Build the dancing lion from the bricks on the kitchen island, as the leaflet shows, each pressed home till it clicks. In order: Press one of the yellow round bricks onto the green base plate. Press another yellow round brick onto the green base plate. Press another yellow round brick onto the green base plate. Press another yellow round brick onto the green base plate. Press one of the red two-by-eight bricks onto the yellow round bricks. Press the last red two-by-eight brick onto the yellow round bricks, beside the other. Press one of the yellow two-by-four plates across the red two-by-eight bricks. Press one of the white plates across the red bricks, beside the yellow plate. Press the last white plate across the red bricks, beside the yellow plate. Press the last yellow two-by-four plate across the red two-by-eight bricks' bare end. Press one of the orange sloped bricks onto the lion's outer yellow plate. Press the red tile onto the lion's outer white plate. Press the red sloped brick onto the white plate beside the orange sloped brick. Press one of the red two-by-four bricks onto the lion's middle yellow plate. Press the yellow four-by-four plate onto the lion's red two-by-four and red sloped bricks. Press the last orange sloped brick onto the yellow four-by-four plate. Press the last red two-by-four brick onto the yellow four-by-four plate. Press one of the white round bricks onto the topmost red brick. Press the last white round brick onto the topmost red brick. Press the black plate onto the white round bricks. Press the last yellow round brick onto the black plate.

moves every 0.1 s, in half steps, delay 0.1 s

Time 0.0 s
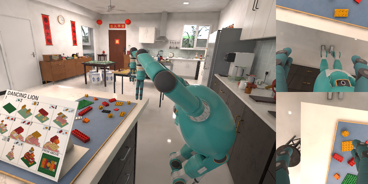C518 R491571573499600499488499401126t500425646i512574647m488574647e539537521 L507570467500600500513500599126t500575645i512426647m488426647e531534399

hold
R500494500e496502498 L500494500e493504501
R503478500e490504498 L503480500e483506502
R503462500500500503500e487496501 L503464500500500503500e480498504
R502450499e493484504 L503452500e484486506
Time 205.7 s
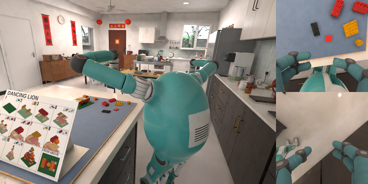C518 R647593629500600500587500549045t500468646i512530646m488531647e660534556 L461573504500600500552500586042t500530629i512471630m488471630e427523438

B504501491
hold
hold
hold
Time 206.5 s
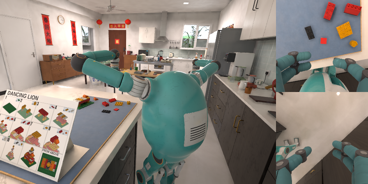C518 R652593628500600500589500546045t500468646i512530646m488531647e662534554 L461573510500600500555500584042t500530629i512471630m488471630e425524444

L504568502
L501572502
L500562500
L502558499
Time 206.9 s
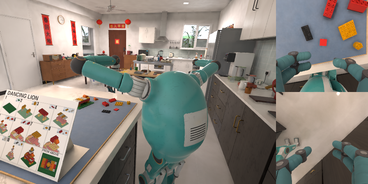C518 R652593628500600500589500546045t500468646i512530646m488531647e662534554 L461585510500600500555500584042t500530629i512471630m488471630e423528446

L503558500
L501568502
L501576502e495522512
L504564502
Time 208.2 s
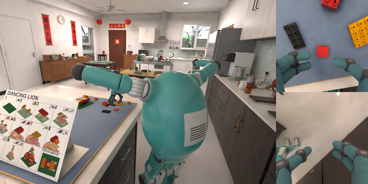C518 R652593628500600500589500546045t500468646i512530646m488531647e662534554 L462611511500600500556500583042t500530629i512471630m488471630e421537450

L500542500
L500534500
L500522500
L500512500
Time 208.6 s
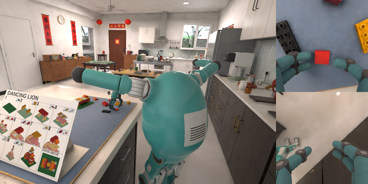C518 R652593628500600500589500546045t500468646i512530646m488531647e662534554 L463619511500600500556500583042t500530629i512471630m488471630e421541452

L500506500
hold
hold
Lt500494500i500504500m500504500
Li500505500m500505500
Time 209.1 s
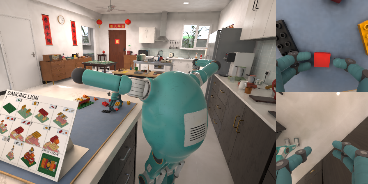C518 R652593628500600500589500546045t500468646i512530646m488531647e662534554 L463621511500600500556500583042t500530629i512471630m488471630e420542452

Li500505500m500505500
Lt500497500i500505500m500505500
Li500505500m500505500
Li500505500m500505500
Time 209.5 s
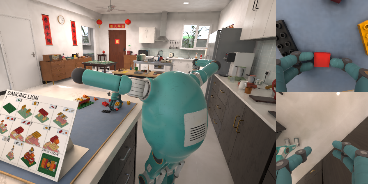C518 R652593628500600500589500546045t500468646i512530646m488531647e662534554 L463621511500600500556500583031t500524629i512476630m488476630e420542452

Lt500498500i500505500m500505500
Lt500501500i500501500m500501500
Lt500499499i500501499m500501499
Lt500498498
Lt500496498i500503499m500503499
hold
Lt500497499
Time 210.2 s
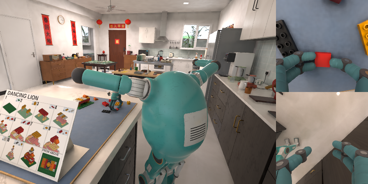C518 R652593628500600500589500546045t500468646i512530646m488531647e662534554 L463620511500600500556500583026t500523629i512481630m488481630e420542452

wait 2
L500498500
L500496500
L500490500
L497482500t500495499i500504499m500504499
L486474502
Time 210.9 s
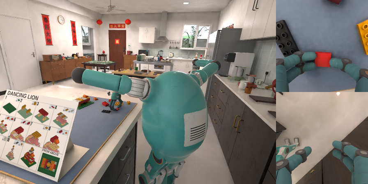C518 R652593628500600500589500546045t500468646i512530646m488531647e662534554 L463619511500600500556500583025t500523629i512481630m488481630e421542452

L471472504t500494498i500505498m500505498
L451470505
L434470507500498500500
L417474508
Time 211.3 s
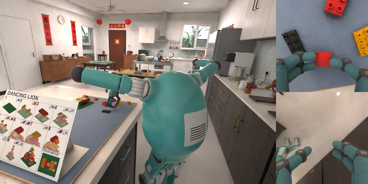C518 R652593628500600500589500546045t500468646i512530646m488531647e662534554 L456613512500600500556500583025t500523630i512481631m488481631e421539448

L406478510500498500500
L401480511500496500500e503490482
L401480511
L403480510498498501500
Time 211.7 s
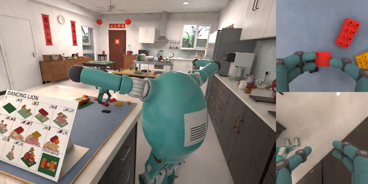C518 R652593627500600500589500546045t500468646i512530646m488531647e662534554 L437608514500600500554500584025t500523630i512481631m488481631e421537442

L402484509498498501500
L401480511501498502500
L401478511501496502500
L403480510
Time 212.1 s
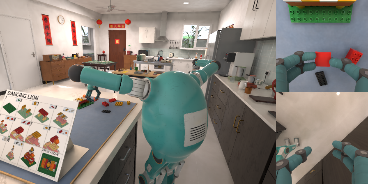C518 R652593628500600500589500546045t500468646i512530646m488531647e662534554 L415604517500600500552500585025t500523630i512481631m488481631e421537443

L403480510500498500500
L404482512
L410484512500496503500
L426490509
